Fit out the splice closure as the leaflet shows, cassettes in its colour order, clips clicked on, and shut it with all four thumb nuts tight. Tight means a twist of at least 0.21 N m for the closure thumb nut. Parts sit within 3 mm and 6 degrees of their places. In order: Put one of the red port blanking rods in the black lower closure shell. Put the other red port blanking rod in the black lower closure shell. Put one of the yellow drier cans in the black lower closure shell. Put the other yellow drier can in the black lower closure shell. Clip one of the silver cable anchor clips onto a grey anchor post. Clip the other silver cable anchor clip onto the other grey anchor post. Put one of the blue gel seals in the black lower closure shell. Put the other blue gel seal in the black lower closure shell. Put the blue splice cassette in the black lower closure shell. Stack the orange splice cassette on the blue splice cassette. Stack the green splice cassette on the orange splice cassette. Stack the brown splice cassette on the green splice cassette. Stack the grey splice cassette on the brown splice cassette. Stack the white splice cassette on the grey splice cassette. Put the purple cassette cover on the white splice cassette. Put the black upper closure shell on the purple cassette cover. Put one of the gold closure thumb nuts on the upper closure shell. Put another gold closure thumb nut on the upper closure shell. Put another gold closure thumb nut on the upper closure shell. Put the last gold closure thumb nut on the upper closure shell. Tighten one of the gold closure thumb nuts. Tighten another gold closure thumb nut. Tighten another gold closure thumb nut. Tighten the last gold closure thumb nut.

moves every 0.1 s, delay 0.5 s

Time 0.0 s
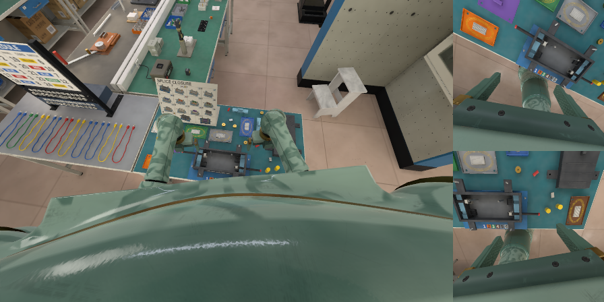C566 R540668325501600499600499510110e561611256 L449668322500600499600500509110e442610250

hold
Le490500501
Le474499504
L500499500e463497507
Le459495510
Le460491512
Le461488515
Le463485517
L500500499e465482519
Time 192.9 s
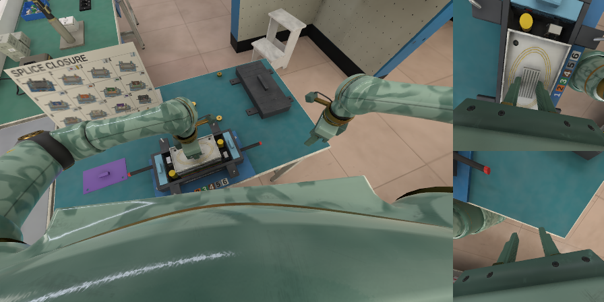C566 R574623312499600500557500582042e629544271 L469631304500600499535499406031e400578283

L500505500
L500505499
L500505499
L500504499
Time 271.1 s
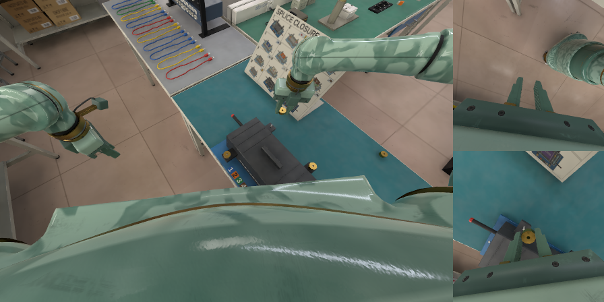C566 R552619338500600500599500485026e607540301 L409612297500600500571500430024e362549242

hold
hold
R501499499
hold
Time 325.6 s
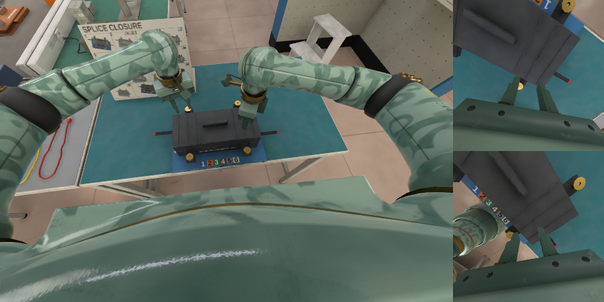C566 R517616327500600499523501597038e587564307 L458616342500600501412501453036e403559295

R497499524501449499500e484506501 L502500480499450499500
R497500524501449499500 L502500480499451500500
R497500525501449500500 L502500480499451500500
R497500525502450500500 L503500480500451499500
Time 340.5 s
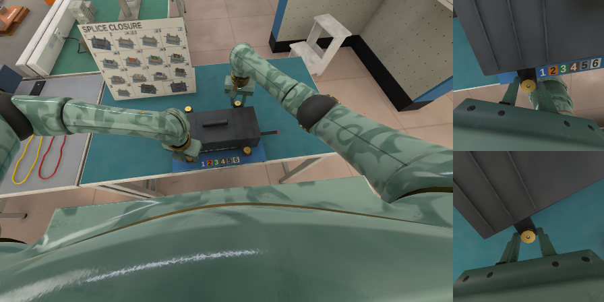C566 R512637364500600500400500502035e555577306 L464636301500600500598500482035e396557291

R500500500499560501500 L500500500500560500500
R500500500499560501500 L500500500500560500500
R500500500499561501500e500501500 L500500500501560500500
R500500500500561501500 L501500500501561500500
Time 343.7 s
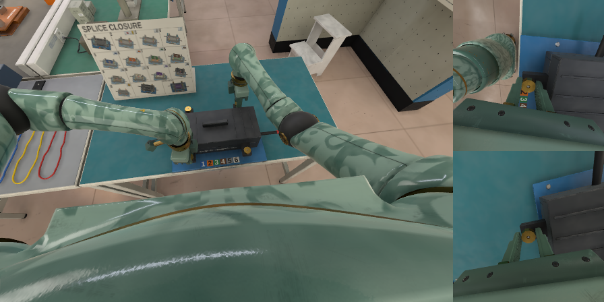C566 R512637364500600500522500403037e545584300 L464636301500600500493500600035e397555293

R501500500500439500500 L500500499500440500500
R500499500500439499500 L500499500500439500500
R500499500501440499500 L500499500500440500500
R500499499501440500500 L500500499500440500500
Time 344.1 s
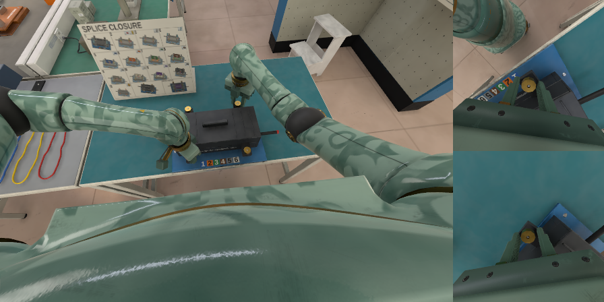C566 R512637364500600500590500456035e549582302 L464636301500600500418500558035e397555292

R500499499500440500500 L500500499500440500500
R500499500500440499500 L500499500500439499500
R500500500501439499500 L500499500500439499500
R500499500501439500500 L500500500499439500500
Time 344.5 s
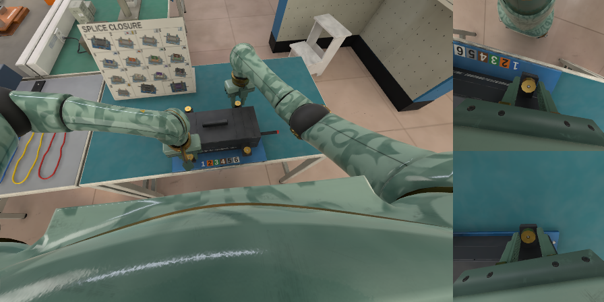C566 R512637364500600500590500543035e551581303 L464636301500600500404500472035e397555292

R500499499501440500500 L500500500499439500500
R500499500501439500500 L500500499500439500500
R500500500501440500500 L500500499500440500500
R500500500501440499500 L500500499500440500500
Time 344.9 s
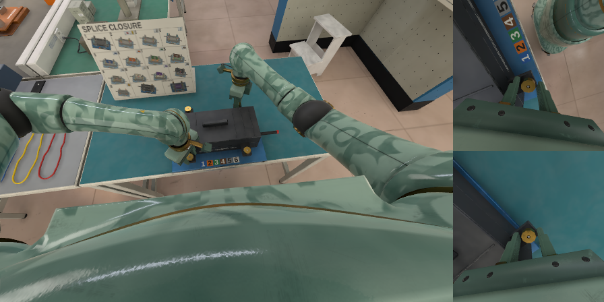C566 R512637364500600500524500597035e552579304 L464636301500600501461501408035e396556292

R500499499501439499500 L500499500499440499500
R500499499500440499500 L500499499500440499500
R501499500500440500500 L500500499500439500500
R500500500501440500500 L500500499500439500500
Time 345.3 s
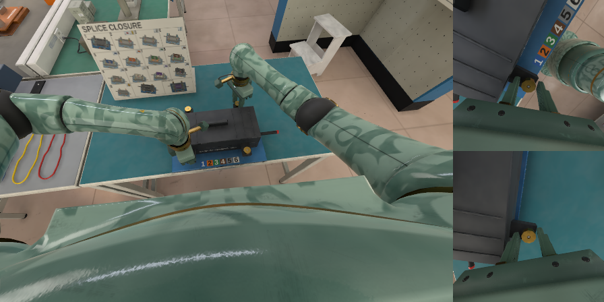C566 R512637364500600500439499579035e554578305 L464636301500600500547500412035e396556292

R500500500501447500465 L500499500500448499465
R500499499500489500500 L500499500500489500500
R500499499499534500500 L500500500500534500500
R500499500500556501500 L500500500500556500500
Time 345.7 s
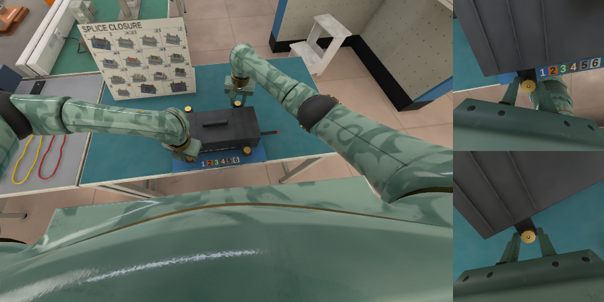C566 R512637364500600500400500502035e555577306 L464636301500600500598500482035e396557291

R500499500500560501500 L500500500500560500500
R500499500499560501500e499499500 L500500500500561500500
R500499500499561501500 L501500500501561500500
R500499500499561501500 L501500500501561500500
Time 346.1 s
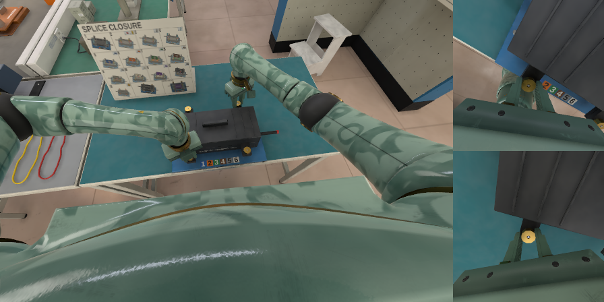C566 R512637364500600500419500441026e556576306 L464636301500600501589500545027e396557291

R500499500499561501500 L501499500501561500500
R500499500499561502500 L501499500501561501500
R500499500500560502500 L501499500501560501500
R500499500500561501500 L501499500501561500500
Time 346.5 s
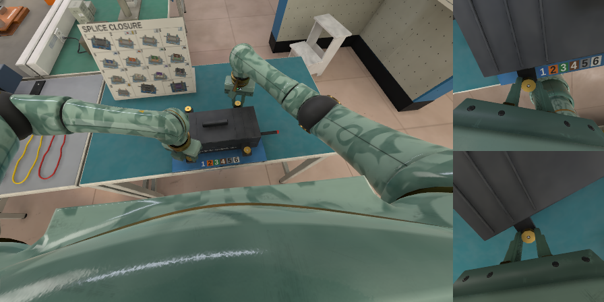C566 R512637364500600501404500527025e555577306 L464636301500600500591500458027e396557291

R500499500500561501500 L501499499501561500500
R500499500500561501500 L501499499501561500500
R500499499500561501500 L501499499501561500500
R500499499500560502500 L501499499501561500500e499502499
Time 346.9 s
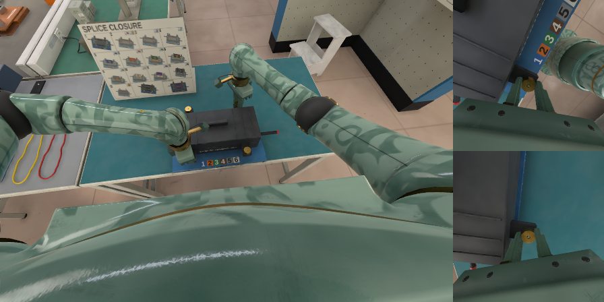C566 R512637364500600500461500592025e554578305 L464636301500600500524500403027e396556292

R500499499499560502500 L501499499501561500500
R500499499499561501500 L501499499500561500500
R500499499499561501500 L501499499500560500500
R500499499499560501500e497502498 L501499499500560500500
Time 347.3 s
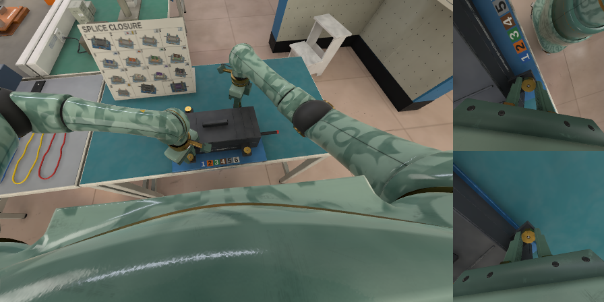C566 R512637364501600500547499588025e552580304 L464637301500600500439500421027e397556292

R500499499499561502500 L500499499500561500500
R500499499500561502500 L500499499500561500500
R500499499500560501500 L500499499500560500500
R500499499500561501500 L500499499501561500500
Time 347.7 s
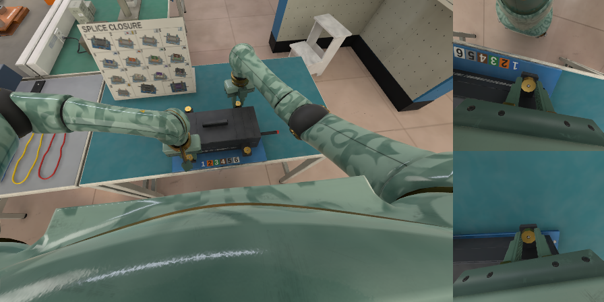C566 R512637364501600501598499518025e550581302 L464636301500600500400500498027e397556292

R500499499500556501500 L500499499501556500500
R500499499500535501500 L500499499500536500500
R500499499500513501500
hold
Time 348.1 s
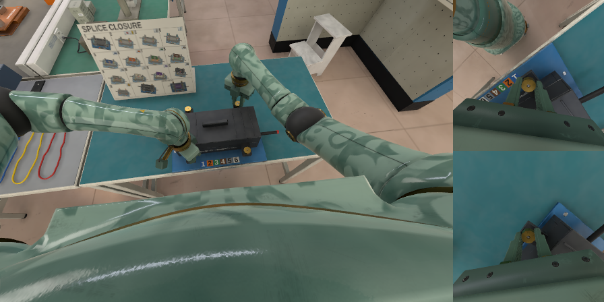C566 R512637364500600500583500444025e548582301 L464636301500600500427500569027e397555292

hold
hold
hold
hold
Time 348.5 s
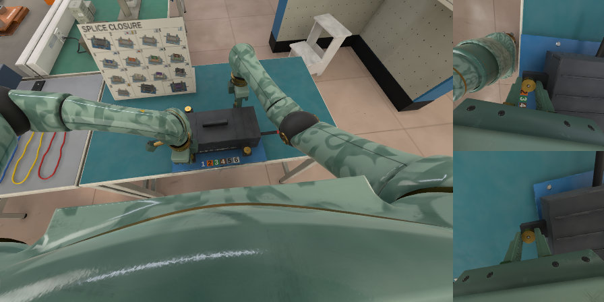C566 R512637364500600500512500401025e545584299 L464636301500600500505500600027e397555292

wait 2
R500499499500475501510 L500499499500475500510
R500499499501450500500e510496505 L500499499500451500508
R500499499501441500500 L500499499500441500500
R501499500500440500500 L500499499500439500500
R501499500500439500500 L500500499500439500500
R500499500500439500500 L500500500500440500500
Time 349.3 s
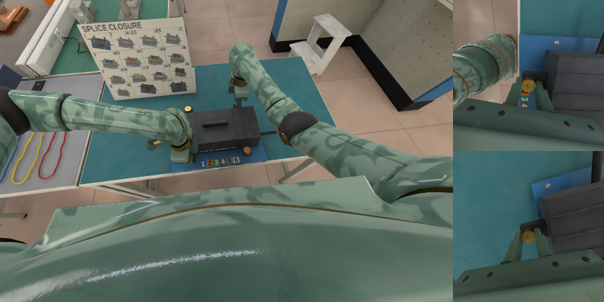C566 R512637364500600500513500401025e544584299 L464636301500600500502500600032e397555292

R500500500501440500500 L500500500500440500500
R500500500501440500500 L500499500500439500500
R500499500501439499500 L500499500500439500500
R500499500500439499500 L500499500500440499500
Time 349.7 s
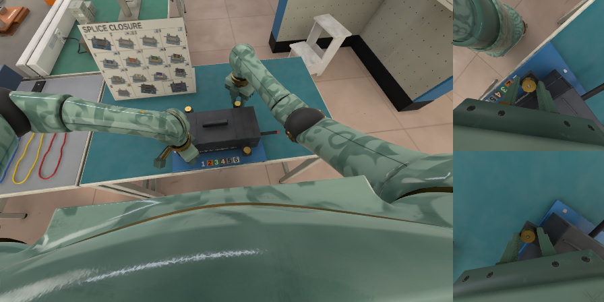C566 R512637364500600500584500446035e548583301 L464636301500600500425500566035e397555292

R500499499500440499500 L500500499500440499500
R500499499500440500500 L500500499499439500500
R500499500501440500500 L500500499499440500500
R500499500501439500500 L500500500500440500500
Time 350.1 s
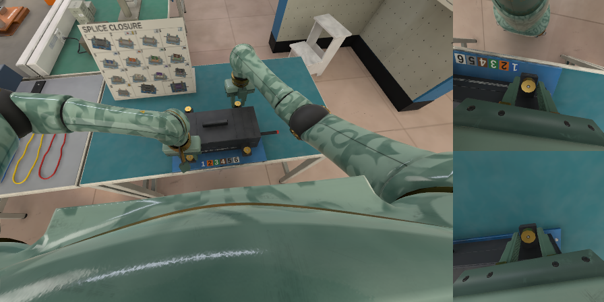C566 R512637364500600501595500532035e551581303 L464637301500600500401500484035e396556292

R500499500501440500500 L500500500500440500500
R500499500501440499500 L500499499499439500500
R500500499501439499500 L500499499499439499500
R500500499500439500500 L500499500500439500500
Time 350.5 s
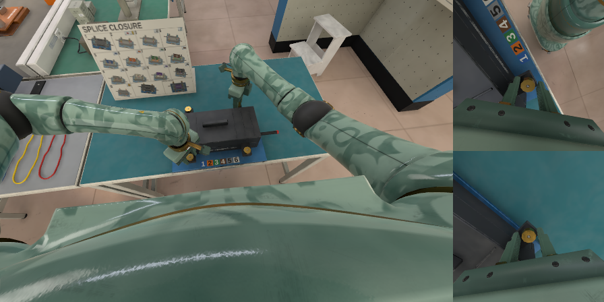C566 R512637364500600500534500594035e552580304 L464637301500600500451500413035e396557292

R500499500500439500500 L500500500500439500500
R500499500501440500500 L501500500500440500500
R500500500501440500500 L500500499500439500500
R500500500501439499500 L500499499500439499500
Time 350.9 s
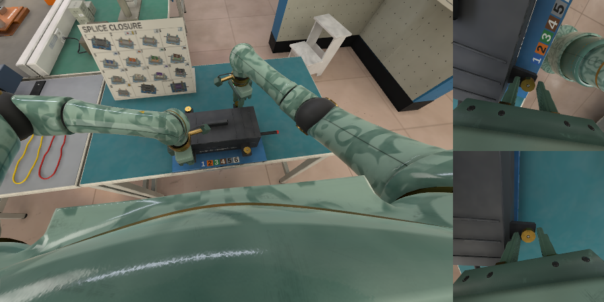C566 R512637364500600501449500586035e554578305 L464637301500600500537500407035e396557291

R500499499501439499500 L500499500500439499500
R500499499501448500465 L500500500500448500465
R500499500500489501500 L500500499500489500500
R501499500499533501500 L500500499500533500500
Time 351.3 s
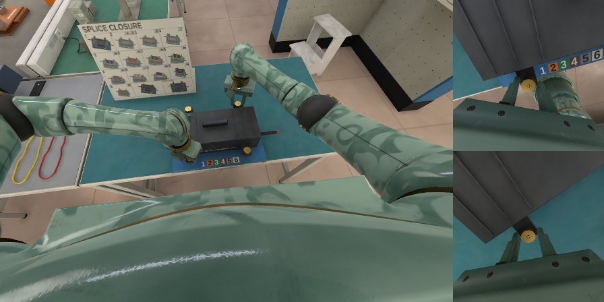C566 R512637364500600500401500514035e555577306 L464637301500600500596500470035e396558291

R500499500499555500500 L500500499500556500500
R500499500499560500500 L500499499500560500500
R500499500500561501500e501501500 L500499499500560500500
R500499500500560501500 L500499499500560501500
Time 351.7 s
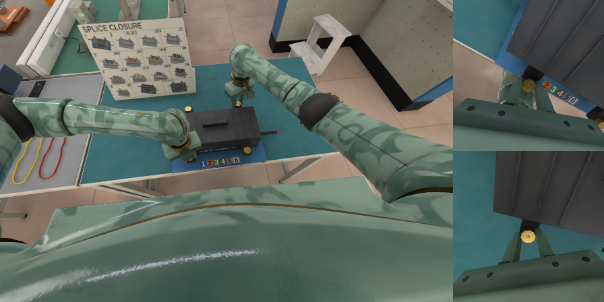C566 R512637364500600501419500441027e556576306 L464637301500600501589500545027e396558291

R500499500500559501500 L500499499500560501500
R500499500500559501500 L501499499500560500500
R500499500500560501500 L501499499501560500500
R500499500500560501500 L501499499501560500500
